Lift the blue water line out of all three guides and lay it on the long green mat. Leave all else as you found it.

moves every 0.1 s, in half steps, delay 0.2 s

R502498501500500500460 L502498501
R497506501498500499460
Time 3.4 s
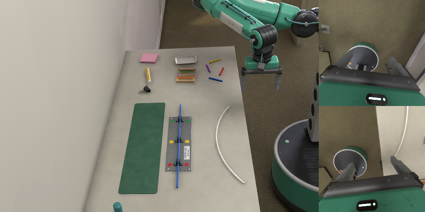C537 R576728571500600499400500506110e535668655 L665731533500600500400500505110e758686536

R490520496492500498460
R475534487490500496460
R454546476491500495470 L502498504
R431548463491500495500
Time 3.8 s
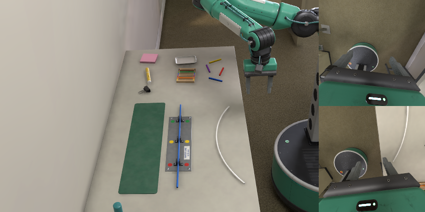C537 R573732569502600496400502506044e535668657 L665731533500600500400500505110e758686536

R417538456489500495500
R408522455
R403508455496500500500
R402502454
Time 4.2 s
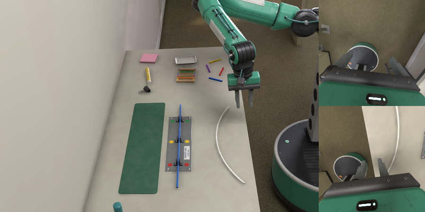C537 R558740562505599490400506506034e535671657 L665731533500600500400500505110e758686536

R402502454
R403502452501500503500
R401498451504500505500
R399500454506500506500
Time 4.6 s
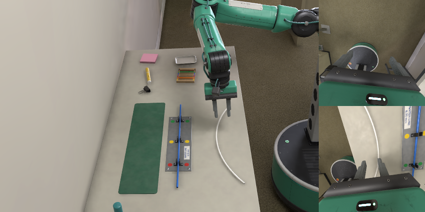C537 R534741550506599489400506505034e531683649 L665731533500600500400500505110e758686536

R398504456507502504500
R402508456509502505500
R411512457509500505500
R426518464507500507500
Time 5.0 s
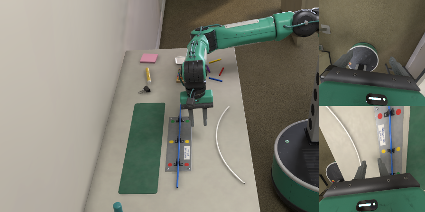C537 R515742542504600493400505506034e530707637 L665731533500600500400500505110e758686536

R443528474507500507500
R464530485506500506500
R483526494
R496516500
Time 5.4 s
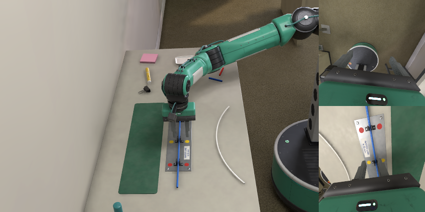C537 R499749535501600500400501506034e535720617 L665731533500600500400500505110e758686536

hold
hold
hold
hold
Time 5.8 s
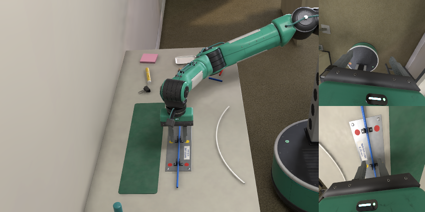C537 R498751534500600500400500506034e535720617 L665731533500600500400500505110e758686536

hold
hold
R502494504
hold
R502496504
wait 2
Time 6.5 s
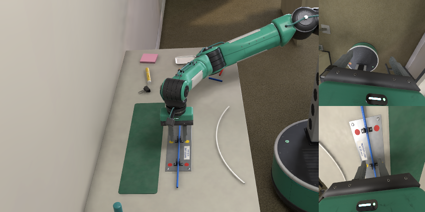C537 R498751535500600500400500506034e535720617 L665731533500600500400500505110e758686536

R502506504
R501516506
R501524506
R501528506
R502524504500498500500
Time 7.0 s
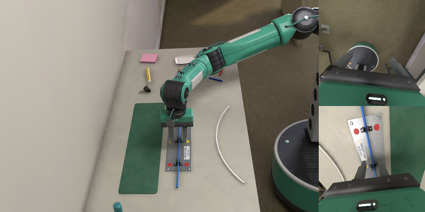C537 R498754535500600500400500506034e535721618 L665731533500600500400500505110e758686536

R503518502500498500484
R503512502
R502506501
hold
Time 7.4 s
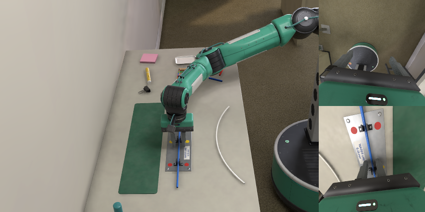C537 R498759535500600500400500505018e535722619 L665731533500600500400500505110e758686536

hold
R502498504499500502482
hold
hold
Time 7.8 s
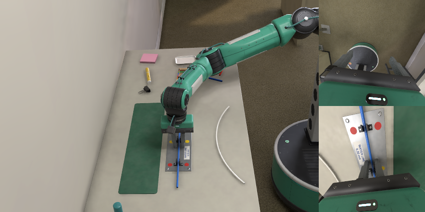C537 R498760535500600500400500505008e535723619 L665731533500600500400500505110e758686536

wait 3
R502490501
R502482501
R502470501
R502458501
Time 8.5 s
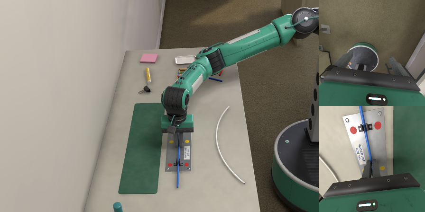C537 R498759535500600500400500505005e535722619 L665731533500600500400500505110e758686536

R502448504
R502446504
R501456503
R502472501
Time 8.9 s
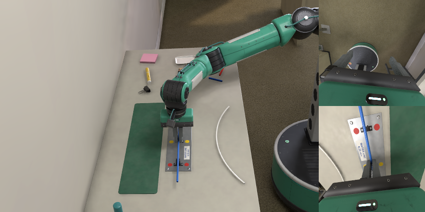C537 R498752535500600500400500505005e535720618 L665731533500600500400500505110e758686536

R503486502
R503494502
hold
hold
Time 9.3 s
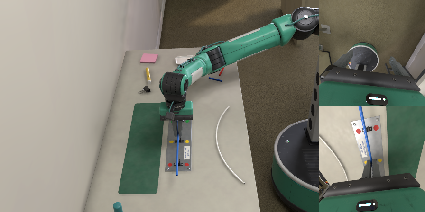C537 R498746535500600500400500505005e535719617 L665731533500600500400500505110e758686536

hold
R486498503
R466498505501500503500
R438498509
R417500510500502504500
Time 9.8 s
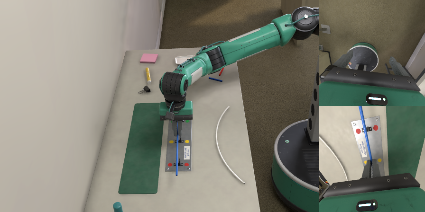C537 R496746536500600500400500505005e535718615 L665731533500600500400500505110e758686536

R411508511500502507500
R419520509
R436534508500500507500
R456544506500500507500
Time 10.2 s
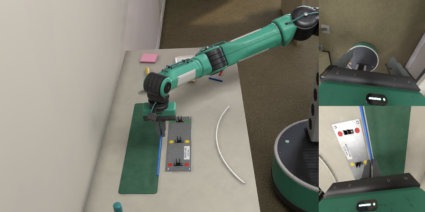C537 R481747537498600500400498506005e536716609 L665731533500600500400500505110e758686536

R474544505500500507500
R488536504
R497526505
R501516503
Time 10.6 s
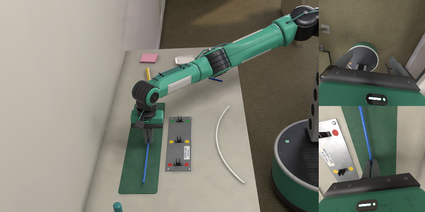C537 R470757538494600501400494506005e539715604 L665731533500600500400500505110e758686536

hold
R503498502
hold
hold
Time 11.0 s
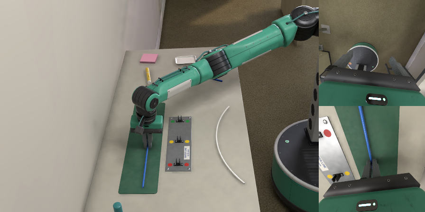C537 R470760538494600501400494506005e539716604 L665731533500600500400500505110e758686536

hold
hold
hold
R505496503
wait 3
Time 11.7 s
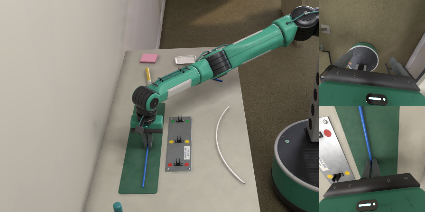C537 R470760538493600501400493506005e539716604 L665731533500600500400500505110e758686536

R503498502500500500517
hold
hold
hold
R503492502
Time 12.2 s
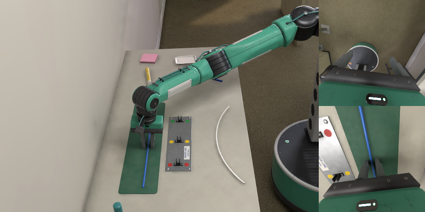C537 R470760538494600501400494506022e539716604 L665731533500600500400500505110e758686536

R503484502
R505470503499500502522
R505454503
R507438504500500500538
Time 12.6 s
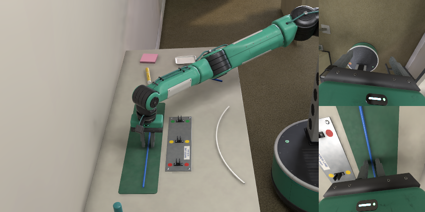C537 R470759538494600501400494506022e539716604 L665731533500600500400500505110e758686536

R509424501
R509422501500500500523
R508432502
R508448502500500500523
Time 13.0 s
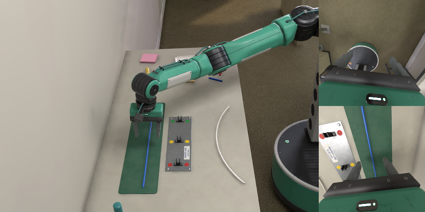C537 R471745538493600501400493506076e538712603 L665731533500600500400500505110e758686536

R506464501
R503480502
hold
hold
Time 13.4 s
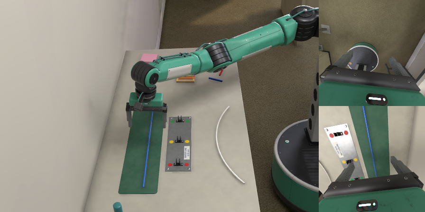C537 R472736538493600501400493506110e538707602 L665731533500600500400500505110e758686536

hold
R505496503
hold
hold
hold
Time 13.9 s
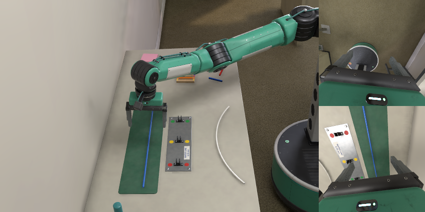C537 R472735538493600501400493506110e538707601 L665731533500600500400500505110e758686536

hold
hold
hold
hold
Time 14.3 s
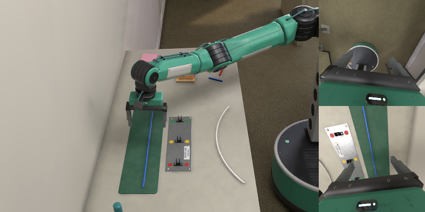C537 R472735538493600501400493506110e538707602 L665731533500600500400500505110e758686536

hold
hold
hold
hold
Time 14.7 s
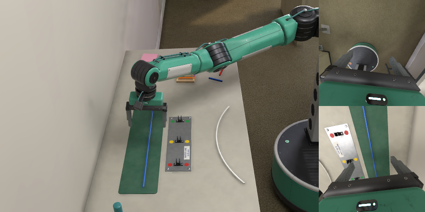C537 R472735538493600501400493506110e538707602 L665731533500600500400500505110e758686536

done
